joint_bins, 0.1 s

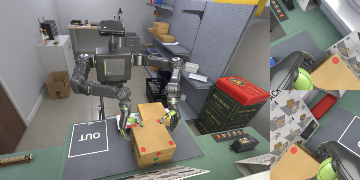R joints 88 7 -81 65 -115 79 -33, 639 51 1007, 31 66 -68, 29 -75 -59, 80, tips 15 -1 125, 21 94 126, 4 94 125, -12 95 122, -27 96 107. L joints 104 46 -108 82 -93 61 -52, 634 245 1007, 34 -64 -69, -26 -77 58, 80, tips 15 1 124, 21 -94 126, 4 -94 125, -12 -95 122, -27 -96 107. Torso joints 418. Base. Camera 1087 -100 1612, -79 23 -57, 24 97 6

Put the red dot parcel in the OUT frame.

127 125 127 124 127 126 126 212 128 128 128 128 128 128 128 128 128 128 128 128 128 128 128 127 126 127 130 125 127 135 212 128 128 128 128 128 128 128 128 128 128 128 128 128 128 128 128 128 128 128
